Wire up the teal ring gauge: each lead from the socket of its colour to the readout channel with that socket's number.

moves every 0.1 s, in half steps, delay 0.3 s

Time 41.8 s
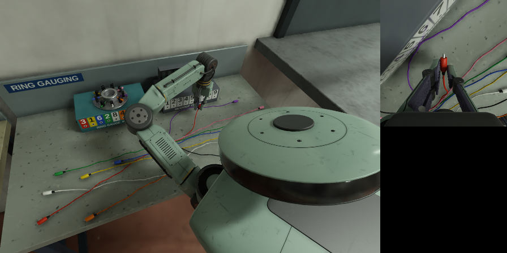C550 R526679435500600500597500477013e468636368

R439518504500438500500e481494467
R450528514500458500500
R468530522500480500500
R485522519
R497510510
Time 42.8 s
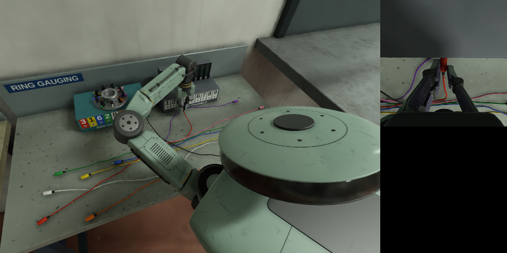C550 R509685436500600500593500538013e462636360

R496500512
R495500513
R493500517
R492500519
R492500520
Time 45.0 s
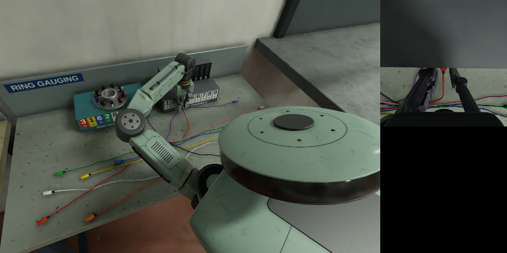C550 R509682439500600500592500538023e464634362

R593500479500566500500e524502535
R594508479500570500500e526512541
R594508479498574499500e530514545
R594506479498574499500
R594506479500572500500
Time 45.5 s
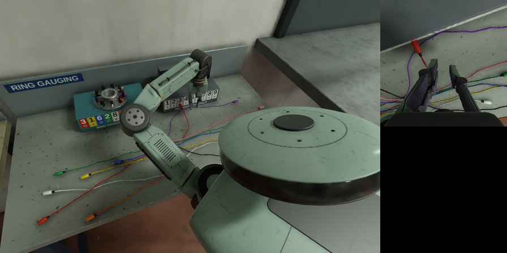C550 R531676432500600501599500486023e469634369

R594510479500572500500
R593514479500572500500e547514547
R590518479500568500500e548514546
R589522481500566500500e551516545
R571522485499544497500
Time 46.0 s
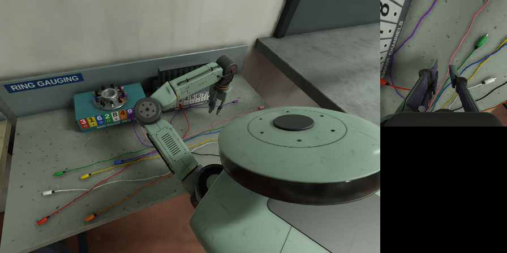C550 R556679427499600500568501427023e481638382

R554518488499524497500
R528510494
R508502497500502500500
hold
hold
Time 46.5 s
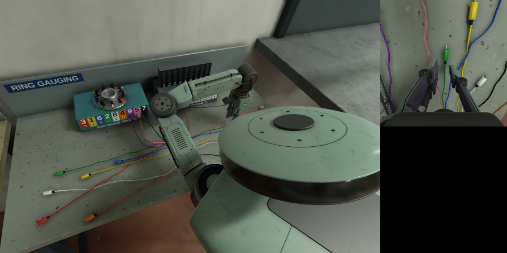C550 R573683423500600500538500407023e491641390

R499522502
R499544502500502500500
R499550502
R500540500501500498477e491516500
R500524500
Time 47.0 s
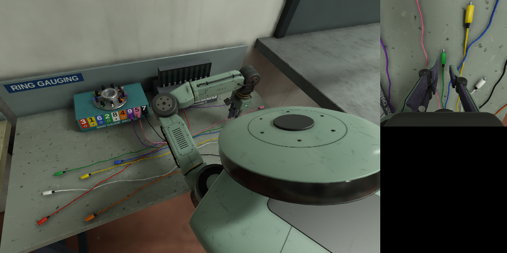C550 R573686423500600500538500407023e490644391

R500508500500500500500
hold
hold
hold
R500496500
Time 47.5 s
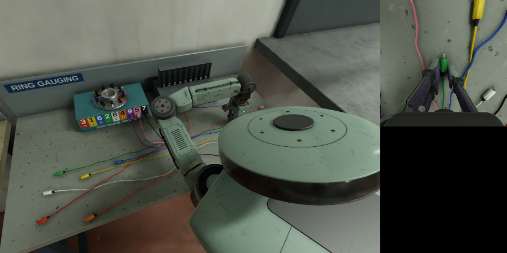C550 R573694423500600500537500407013e489646391

R498480499
R495460502500496500500
R472442501500480500500
R444436502500462500500e467462464
R421454504500446500500e449466451
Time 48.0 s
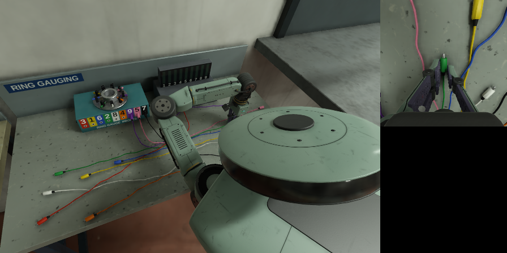C550 R573691423500600500537500407013e489644391

R405476504500434500500e439478443
R401492504500430500500e437486440
R401496504498432499500e443488441
R402496505497434501500e450486440
R400496506499432502500
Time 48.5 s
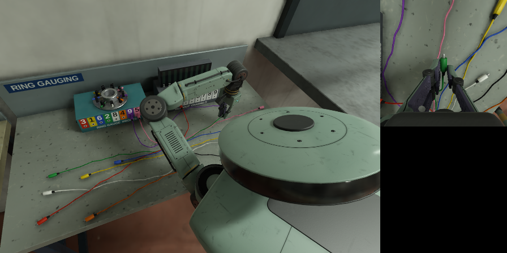C550 R554679424500600501574500433013e476637377

R402496505499432502500
R402496505500432500500
R400496506500430500500e468488440
R401500507500434500500e474486446
R405512518499446502500e479498462
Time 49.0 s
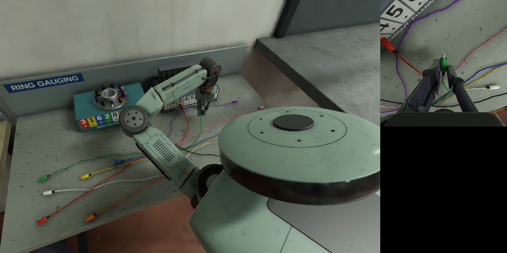C550 R528678426500600500600500490013e463635361

R417526529499464502500e486512484
R448532531502482501500e494516499
R474530527
R493518517
hold
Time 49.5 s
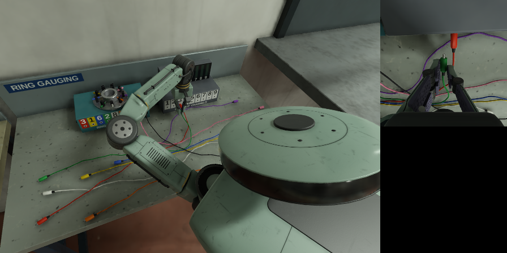C550 R503682430501600499593499538013e458636353

hold
hold
hold
R500500504499500502500
R497500510499498502500
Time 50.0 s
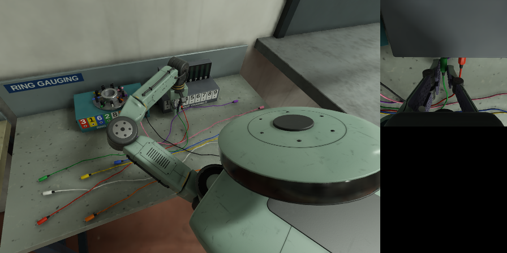C550 R501685433500600501592500538013e458637354

R495500513
R494500515
R493500517
R492500520
R491500522
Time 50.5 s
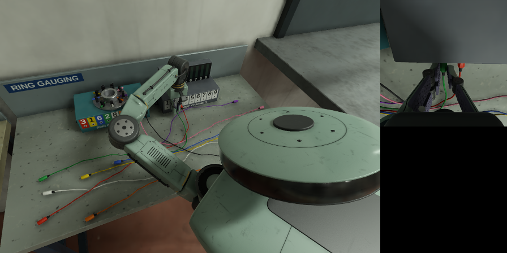C550 R501685436500600500592500539013e460637356

R492502520
R496502507
R501502498
hold
R501500498
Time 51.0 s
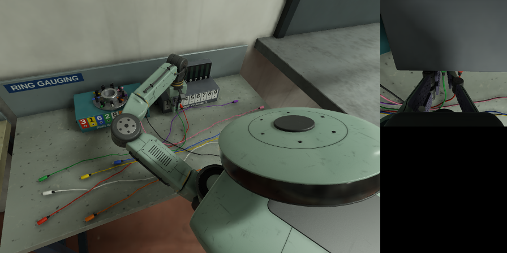C550 R500685437500600499592501539013e460638358

hold
hold
R501500498500500500510
hold
hold
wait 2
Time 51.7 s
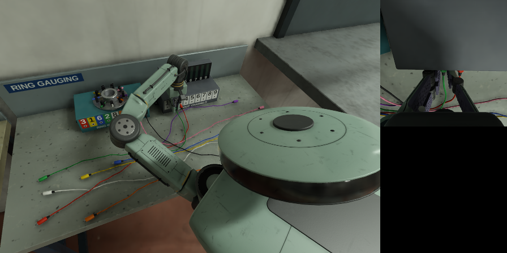C550 R500685437499600501592500539015e460638357

hold
R502488496
R505468491e505480494
R526454489500508500500e512472499
R562454490498524499500e522476518
R592468501498540499500e532486542
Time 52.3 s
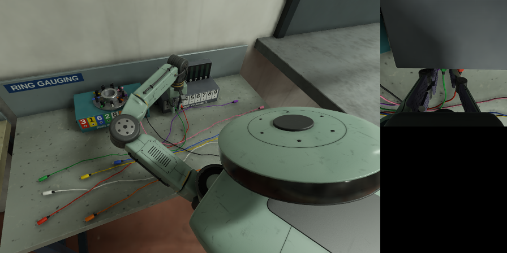C550 R500683436499600500592500539023e460636356

R607486520500552500500e543498563
R608496532500558500500e551506574
R611502538498562499500e562510580
R607502541498562499500e567512576
R609502542501562498500e573512572
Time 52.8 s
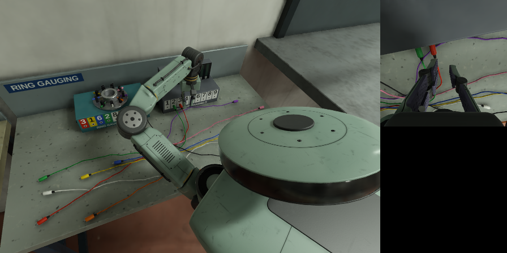C550 R521675438500600500600500508023e470633369

R607500542501562498500e579512569
R607500542500562500500e585512562
R608502543500562500500e593514560
R608506543503562499500e596512553
R604516548501560498500e600516546
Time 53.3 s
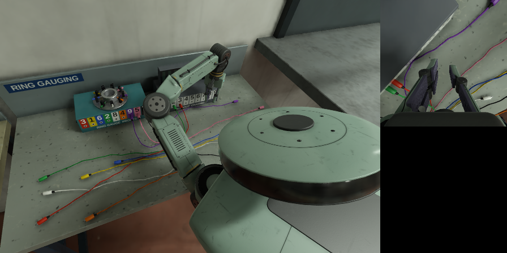C550 R550675448500600499588499452023e491636388

R596530555501558498500e602524542
R576538553503546499500e589526533
R552538543503526499500
R528526528
R510512515503502499500
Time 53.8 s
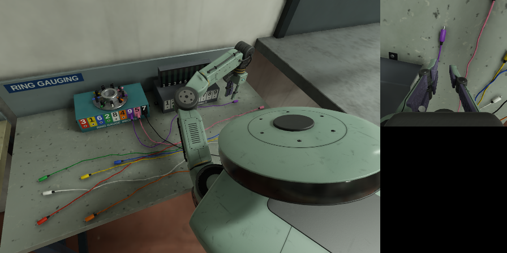C550 R577679461500600498549498413023e518641400

hold
R497500501
hold
R498512499
R498530499502498501500
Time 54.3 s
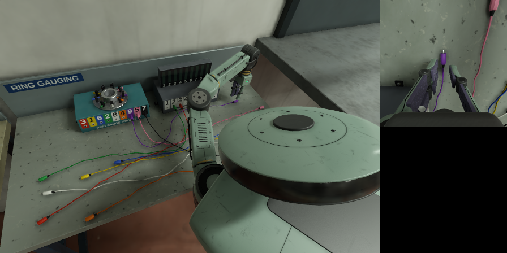C550 R583684466500600499542499409023e523643402

R497544501
R497544501
R500534500500498500477
hold
R500504500
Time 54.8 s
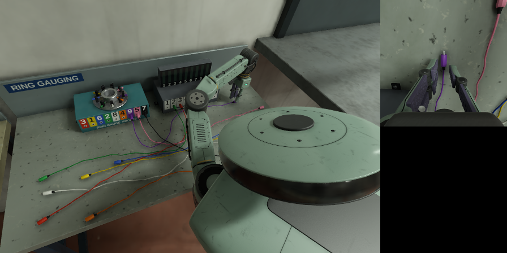C550 R582690466500600500543500410023e520648403

hold
hold
hold
R500488500e502486496
R500466500
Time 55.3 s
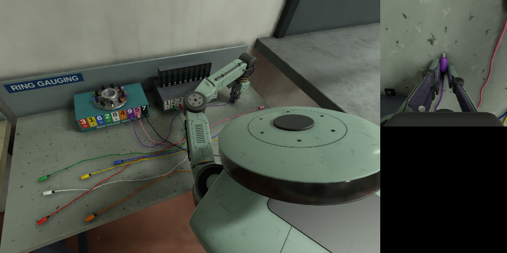C550 R582694466500600500544500410013e520649403

R494450495500480500500
R484446487500448500500
R472454481500426500500e472470485
R465464472500416500500e459472483
R459478470500414500500e449478480
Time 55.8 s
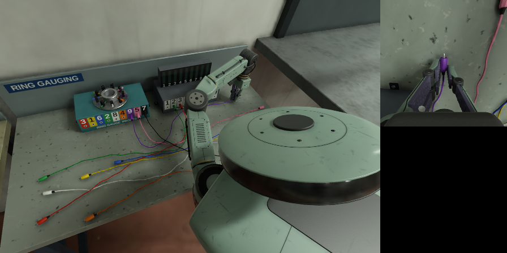C550 R581686465499600500553501415013e519643401

R456486468498412499500e445476476
R454492467498416499500
R452494466500414500500
R449502473500420500500e447486472
R443514484498426499500e448488470
